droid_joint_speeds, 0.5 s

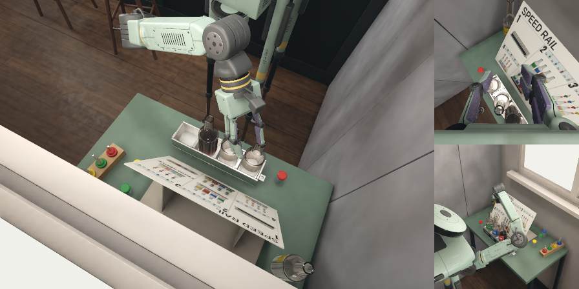R joints 28 111 -56 100 -74 85 21, 650 306 309, 26 50 -83, 88 -47 -1, 55. Torso joints 573. Base. Camera 932 362 847, -40 -20 -90, -54 84 5

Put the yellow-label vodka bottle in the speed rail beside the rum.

[-0.90, 0.06, -0.31, -0.76, -0.67, 0.20, 0.54, 0.54, 0.001, 0.000, 0.000, 0.000]
